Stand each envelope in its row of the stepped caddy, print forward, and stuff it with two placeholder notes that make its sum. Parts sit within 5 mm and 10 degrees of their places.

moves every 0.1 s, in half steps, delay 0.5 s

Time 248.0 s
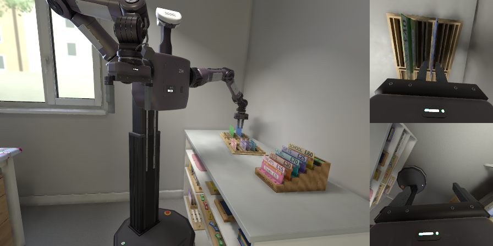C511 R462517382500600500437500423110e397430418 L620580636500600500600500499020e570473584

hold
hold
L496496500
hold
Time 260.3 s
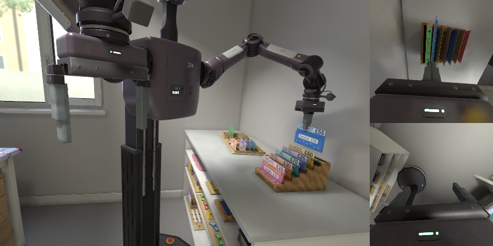C511 R473517319500600500437500423110e407430355 L643541460501600500401501485000e582442497

L499532502
L499530502
L499522502
L497514501
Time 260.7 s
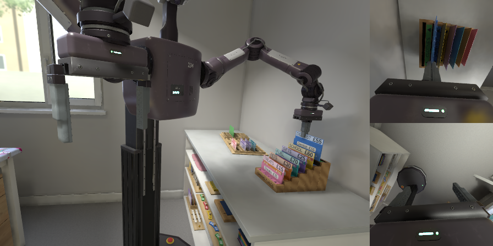C511 R473517319500600500437500423110e407430355 L643550461500600500401500485000e584446497

L497506501
hold
hold
hold
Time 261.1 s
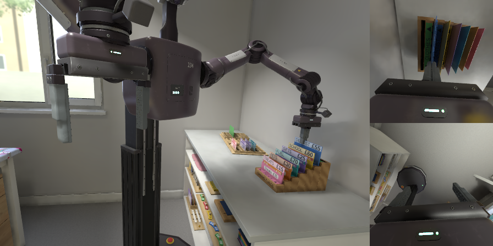C511 R473517319500600500437500423110e407430355 L643558461500600500401500484000e586449496

hold
L497498501500500500520
hold
hold
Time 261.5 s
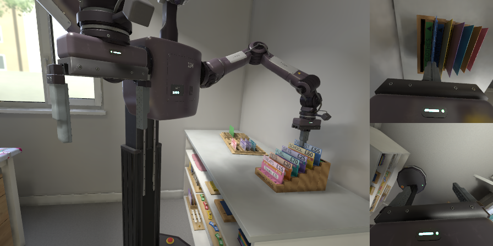C511 R473517319500600500437500423110e407430355 L643560461500600500401500484000e586451496

hold
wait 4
L497486501
L496472503
L490462511
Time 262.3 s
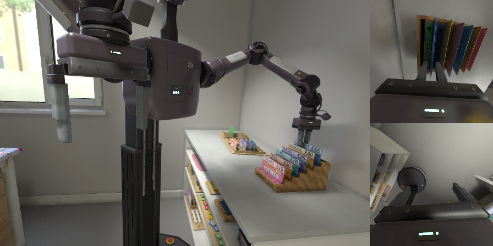C511 R473517319500600500437500423110e407430355 L643560461500600500401500484020e586451496

L483460525
L470472552
L458490578500502500500
L449506591500504500500
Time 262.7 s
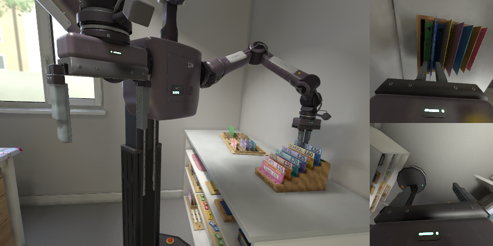C511 R473517319500600500437500423110e407430355 L643559461500600500401500484020e586450496

L446516594500506500500e456504572
L447520592500506500500e454500562
L446522589500506500500e453496551
L446524589502504501500
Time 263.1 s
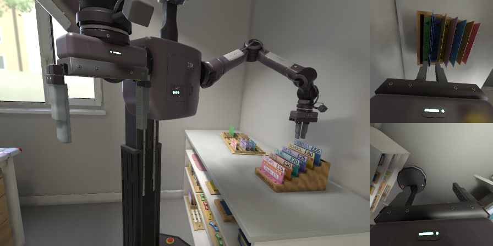C511 R473517319500600500437500423110e407430355 L639551469500600500401500485020e579446508

L447522592502504501500
L446522594500504500500
L444524593500504500500
L444524593502504501500
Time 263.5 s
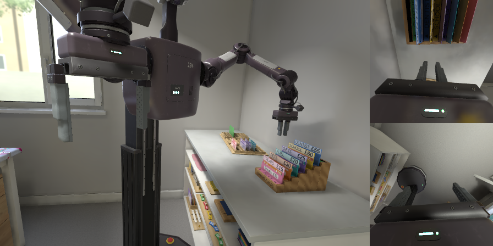C511 R473517320500600500437500423110e407430355 L629555487501600499401501488020e571447520

L447524592502504501500
L447522592500504500500
L447522592500504500500
L448524590500506500500e488494501
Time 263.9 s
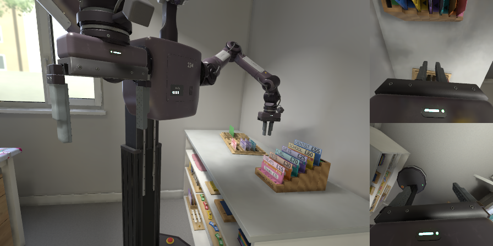C511 R473517319500600500437500423110e408430355 L617560507501600500400500492020e560443527

L448526590500506500500e495498502
L449526588500506500500
L451528583
L459530567500502500500
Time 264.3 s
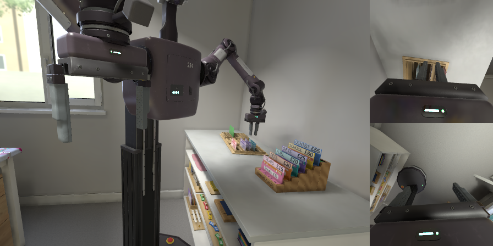C511 R473517319500600500437500423110e408430355 L605566527500600500400500495020e553440530

L469528551
L480524532
L490516515
L496508505
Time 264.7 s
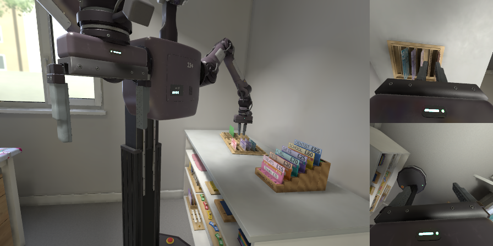C511 R473517319500600500437500423110e408430355 L594572547500600499400500500020e551440531

hold
L496498498
hold
hold
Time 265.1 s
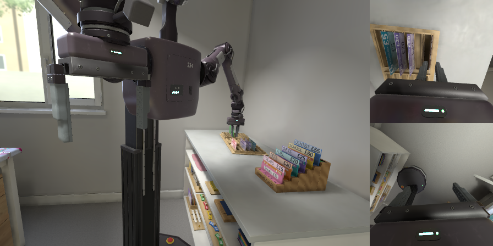C511 R473517319500600500437500423110e408430355 L587578559500600499400500501020e552444533

hold
L498498499
hold
L498498499
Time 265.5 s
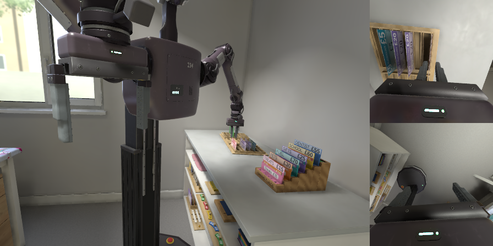C511 R473517319500600500437500423110e408430355 L587579559500600499400500501020e552445534

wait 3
L498504499
L500512500
L502520501503500499500
L502524501
L501518503
L499512502
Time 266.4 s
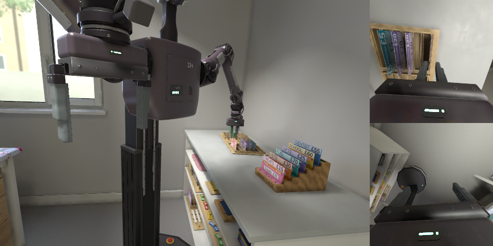C511 R473517319500600500437500423110e408430355 L587579559500600499400500501020e552445534

hold
L496500498
L496498498500500500480
hold
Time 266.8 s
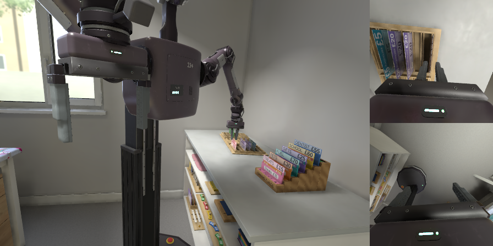C511 R473517319500600500437500423110e408430355 L588584559500600501400500501020e554448535

hold
hold
hold
hold
hold
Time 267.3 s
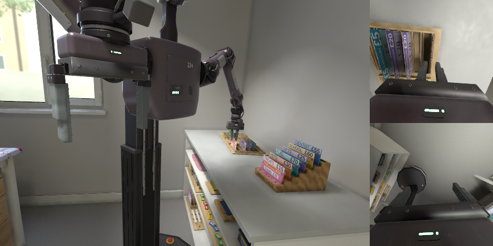C511 R473517319500600500437500423110e408430355 L588585559500600501400500501020e555450535

hold
hold
hold
L497486501
L498472499
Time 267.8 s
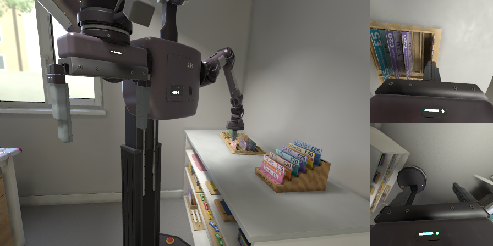C511 R473517319500600500437500423110e408430355 L588585559500600501400500501000e555450535

L503452490
L509436478
L520434454
L531440431
L538446421498496499500
L542452418498494499500
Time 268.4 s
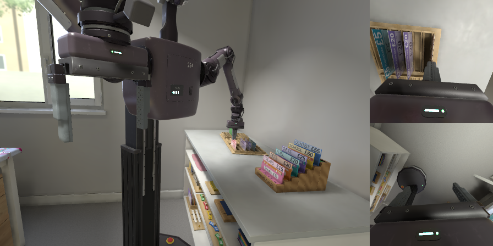C511 R473517319500600500437500423110e408430355 L588582559500600501400500501000e554448534

L541458415500494500500
L541462415500496500500
L542464414500496500500
L543464412
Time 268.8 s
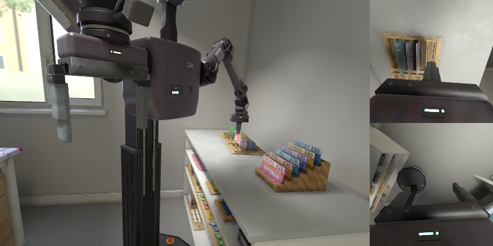C511 R473517319500600500437500423110e408430355 L593569549500600501400500501000e550438530

L542464414498496499500
L542464414498496499500
L542464414499496502500e532502480
L542462414500496500500e537502474
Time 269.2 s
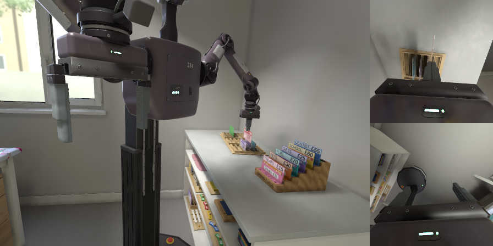C511 R473517319500600500437500423110e408430355 L604559528500600501400500496000e550434526

L543462412498496499500e537504474
L543464412498496499500e542504469
L542464414500496500500e543504461
L542464414500496500500e541500451
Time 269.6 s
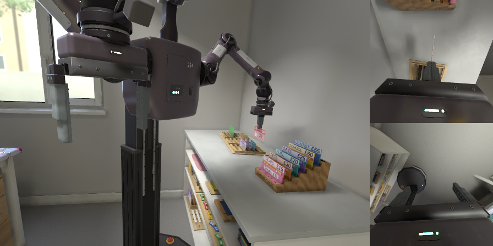C511 R473517319500600500437500423110e408430355 L612552511501600500400501494000e553434525

L543464412498496499500e540496444
L543466412498496499500
L542472414498496499500e542506440
L540480417498496499500e541516442
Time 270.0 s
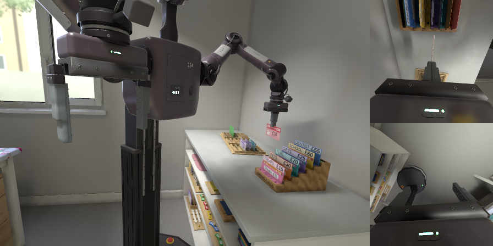C511 R473517319500600500437500423110e408430355 L624543490500600500400500490000e564435516

L533494432e538520449
L523508449e534524461
L514514471e524522478
L504514491
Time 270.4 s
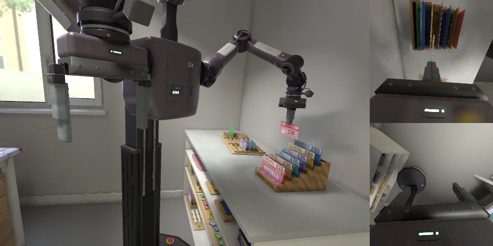C511 R473517319500600500437500423110e407430355 L633536473500600500401500487000e571434506

L498508499
hold
hold
hold
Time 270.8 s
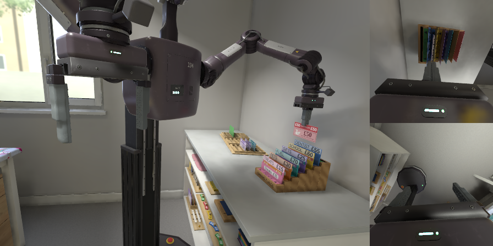C511 R473517319500600500437500423110e407430355 L641536456500600500401500485000e580439495

L502510501500498500500
L504522502
L507532503502498501500
L510536503
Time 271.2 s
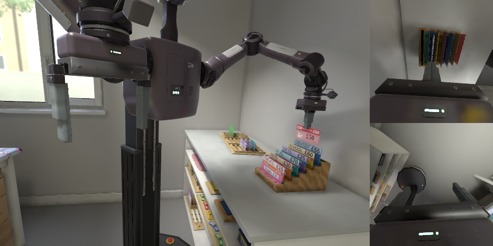C511 R473517319500600500437500423110e407430355 L641537456501600499401500485000e580440495

L508538502
L506536501
L502530501
L497526501
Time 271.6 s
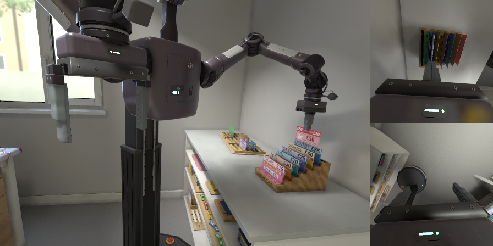C511 R473517319500600500437500423110e407430355 L642540456500600500401500484000e581441495

L497522501503500499500
L495520502
L496512500
L497508501
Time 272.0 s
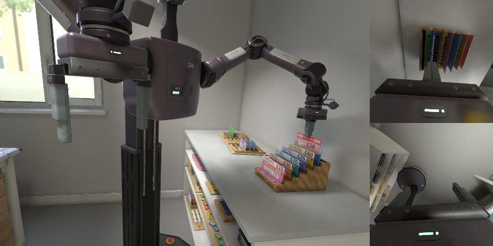C511 R473517319500600500437500423110e407430355 L644548456500600500401500484000e584445492

hold
hold
hold
L498498499500500500520
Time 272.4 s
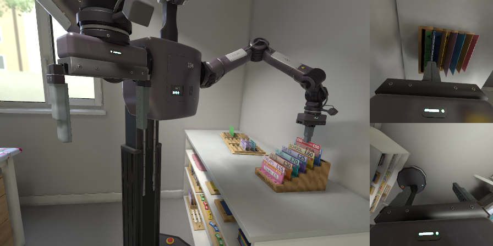C511 R473517319500600500437500423110e407430355 L644554456500600502401500484000e586448491

hold
L497498501
hold
hold
hold
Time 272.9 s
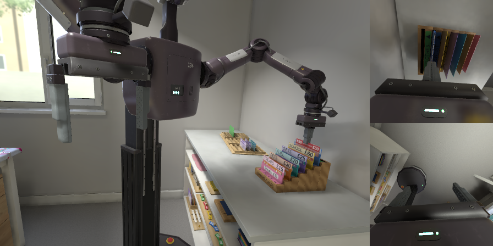C511 R473517319500600500437500423110e407430355 L644555456500600502401500484000e586448491

hold
hold
L497488505
L494478517
